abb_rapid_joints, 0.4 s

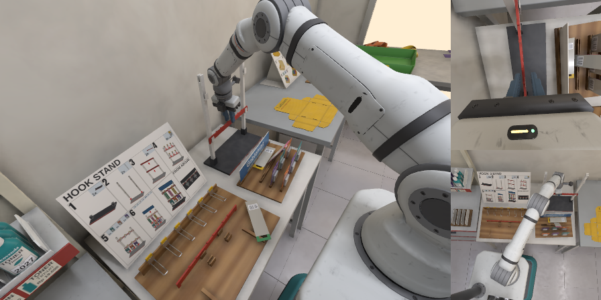R joints 19 63 64 -14 48 -107, 723 -268 909, 3 -21 -98, -99 -14 0, 22. Torso joints 607. Base. Camera 155 319 1415, 56 -53 -64, -73 -68 -8
MoveAbsJ [18.7,63.4,64.0,-14.5,47.7,-107.4], vmax, fine, tool0;
g_MoveTo 21.6;
Set_torso [607.4];
Set_base [0.0,0.0,0.0];

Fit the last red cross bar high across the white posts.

MoveAbsJ [17.4,53.7,84.3,-20.5,38.0,-99.7], vmax, fine, tool0;
Set_base [0.2,0.0,0.0];
